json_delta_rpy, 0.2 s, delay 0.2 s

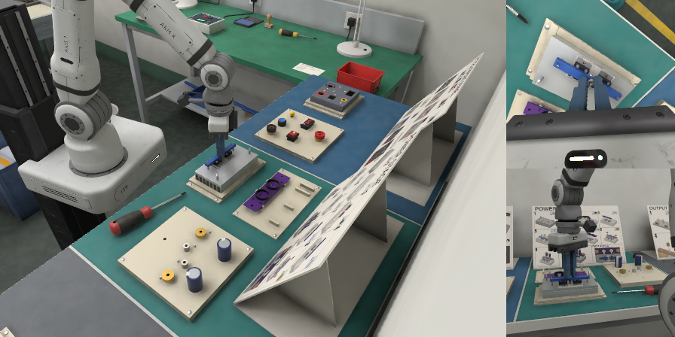R 426 78 75, -1 0 -100, -40 92 1, 10. Camera 790 -610 671, -28 71 -65, 92 39 3

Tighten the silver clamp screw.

{"arm": {"grip": 0.22}}
